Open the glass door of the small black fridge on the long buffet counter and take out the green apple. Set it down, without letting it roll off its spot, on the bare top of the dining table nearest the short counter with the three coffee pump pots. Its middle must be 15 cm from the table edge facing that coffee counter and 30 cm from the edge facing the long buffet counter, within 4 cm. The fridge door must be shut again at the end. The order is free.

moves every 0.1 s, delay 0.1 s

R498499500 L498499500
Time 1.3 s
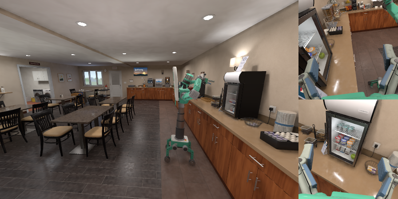C511 R727518667594518530530505405116e637555592 L785534798490523403401490508116e716537888

B505500498
B517501492
B533502485
L506501499 B545502479
B551502476
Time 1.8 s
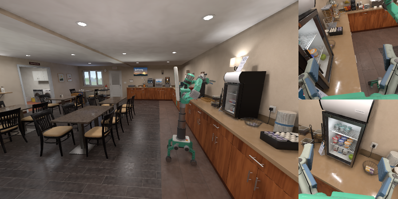C511 R732518663595517527526505404116e640555591 L795534793487523404401491511116e726537885

R502499500 B552502476
B546502479
B533501485
B517501492
hold
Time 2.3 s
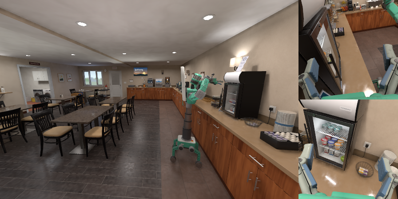C511 R750519654596518520520505402116e652555588 L822535778480523405402490518116e761537874

hold
hold
hold
hold
hold
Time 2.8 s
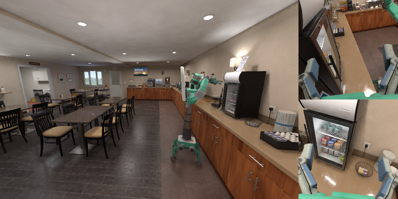C511 R749518653596518520519505402116e652555588 L822534777480523405402490518116e762537874

hold
R502502509500500501460
R509507517499499502460
R517512527499498504460
R520515534499498505500
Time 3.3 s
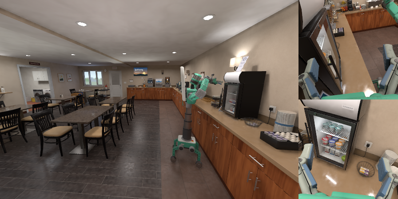C511 R752521658596520521520505402115e655552588 L822534777480523405402490518116e762537874

R522517539499498505460
R523518541499498505474
R523518541499498504500
R524519540499498504500
R524520540499498504500e545479520
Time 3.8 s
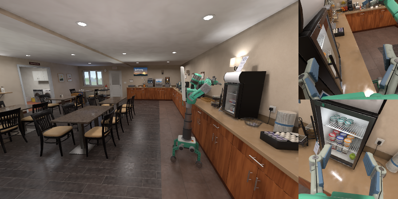C511 R765530677593529523523505403067e673536594 L822534777480523405402490518116e762537874

R524520539499498503500
R524520538499498502500
R524520537498499501500
R525521536499499501500
R525522536499499500500
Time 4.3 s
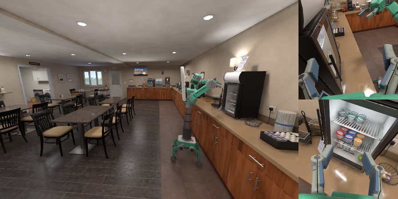C511 R781543701590535525525504403061e697526607 L822534778480523405402490518116e762537874

R525522535499498500500
R526522534
R526522534499499500500
R526523534499499500500
R526523533500498500500
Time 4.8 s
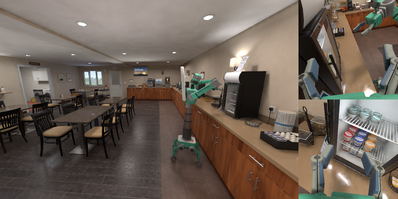C511 R796557721589537526528502404061e719524625 L822534778480523405402490518116e762537874

R527523532500498500500
R529522532499498499500
R530521531
R530520528
R530518526500499500500
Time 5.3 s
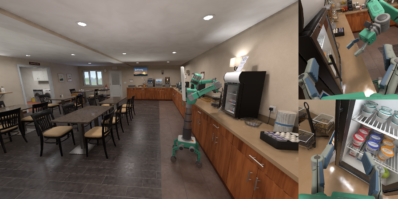C511 R813570739588538529530501405061e736531643 L822534778480523405402490518116e762537874

R528516523
R526514520500499499500
R523511516
R520509514
R517507511499500499500
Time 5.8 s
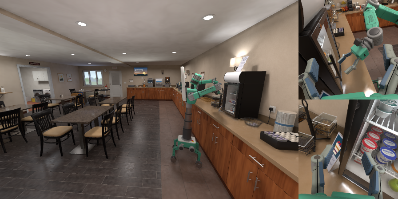C511 R828579752588538530532501405061e746540658 L822534778480523405402490518116e762537874

R514506508
R511504505
R507502503
R502500501
hold
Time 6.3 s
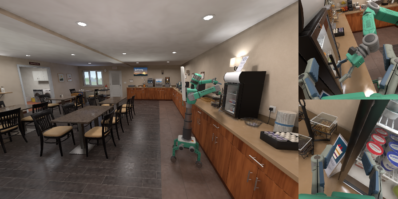C511 R835583756588538529532500405061e749545665 L822534778480523405402490518116e762537874

hold
hold
R499498498
hold
R498497498
R497496498
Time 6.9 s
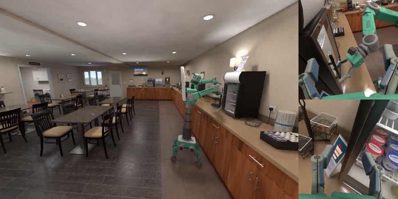C511 R835583756588537529532500405061e749545665 L822534778480523405402490518116e762537874

hold
hold
R498499499500500500460 L498499499500500500465
R498499499500500500460
R498498499500500500460
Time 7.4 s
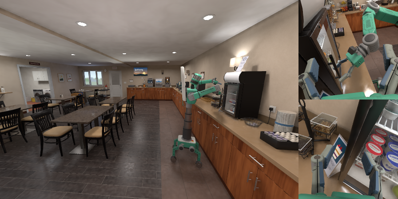C511 R835582756588538529532500405061e749544665 L822534778480523405402490518116e762537874

R499498499500500500460 L498498499
R499498499500500500460
R498499499
hold
hold
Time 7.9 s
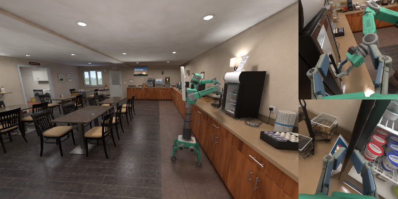C511 R835582756588538530532500405013e749544665 L822534778480523405402490518081e762537874

hold
R495499496500499500500
R490499496500497500500
R482499495500495500500
R474498495500493500500
R466498493500491500500
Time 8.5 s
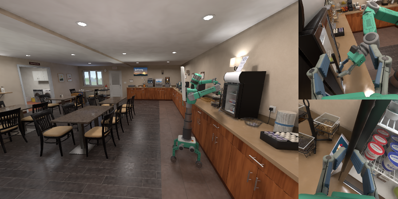C511 R832582756587537533536500407013e748544662 L823535778480523405402490518081e762536874

R460498491500489500500
R456498488500488500500 L499503494501499499500
R454498486500487500500 L502511488501498499500
R452498483500486500500 L505520479502497499500
R452498480500485500500 L508528472503495498500
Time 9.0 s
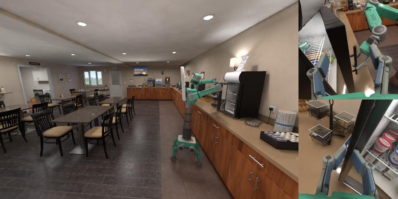C511 R810582752577537551555500417013e743542645 L823537776481524405402491517081e763536873

R453498477500485500500 L508533467504494497500
R454498475500486500500 L509536466504494496500
R456498472500486500500 L510537465504493496500
R457498470500485500500 L510538465505492496500
R459499467500485500500 L509537465505492496500
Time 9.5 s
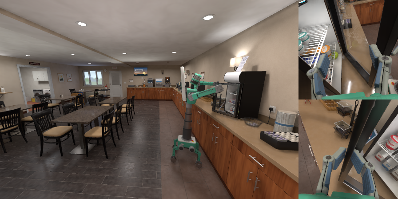C511 R785582741560537571577500436013e730542622 L828556758492531405400495506081e769535866

R461499465500486500500 L509537465505492495500e519503479
R463499463500486500500 L510537464506491494500e519503476
R466499462499486500500 L510536465506491494500e518501472
R468499461499486500500 L509537465506490494500
R471499461499487500500 L510537465505490494500
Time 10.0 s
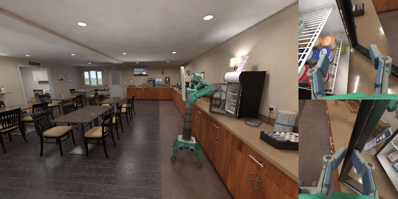C511 R765582722536537586592500461013e705533607 L834577739509540409400504492081e778535854

R476499464499488500500 L510538465505490494500
R481499469500490500500 L510538466505491494500
R486499477500493500500 L509539467504491494500
R491499484500495500500 L509539468503492494500
R494499491 L509540470502492494500
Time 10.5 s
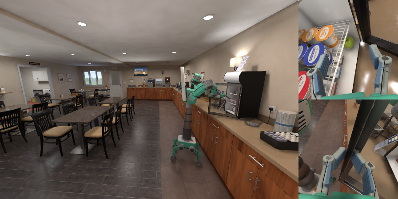C511 R753582705517537591598500481013e686525604 L840598720529546416404516476081e788538834

R497499497499499499500 L509540471502492495500
L509539472501493496500
L508535475500494496500
R499499501500500500500 L506539477501496498500
L504547473501499502500e510535468
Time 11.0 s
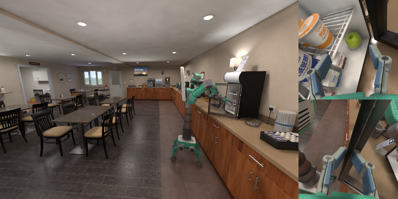C511 R752582702516538591599499483013e685524604 L845615707547543423412528462081e795550817

R503501496501500500500 L503502496500500500500e500500499 B500500500
L496501499501503505497e499498509
R502501494500500500500 Le502508507
hold
hold
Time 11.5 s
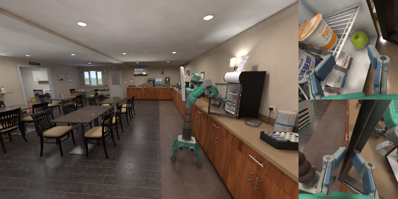C511 R752582702515538591599499484012e685525604 L847615705553541426416535459075e795550814

L497502500
L494499503
L487498506
L482499507
L481507506499501502500
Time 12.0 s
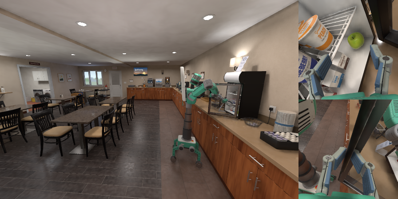C511 R751582702515538591599499484012e685524604 L844616706551542425415533459085e795550816

L484517503500501503500
L493526496500501503500
L503528490500502503500
L511523486500501503500
L515514485500501502500
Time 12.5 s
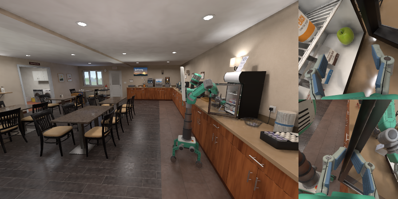C511 R752582702515538591599499484012e685525604 L838626705548544424412528461088e797557817

L516508486
L514505489500500501500
L510503492
L507501494
hold
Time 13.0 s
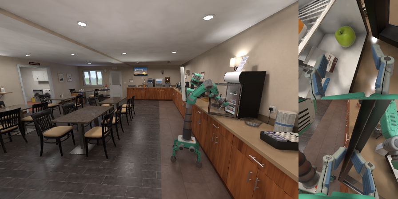C511 R752582702515538591599499484012e685524604 L845631698546545424411526462088e798563809

hold
hold
hold
L501499500
L502499501
hold
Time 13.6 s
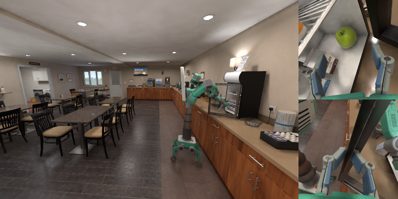C511 R752582702515538591599499484012e685524604 L846631698546545424411526462088e798563808

hold
hold
L504504493500499500493
L510508486500498500500
L514513478500498500500
L517515475500498500500
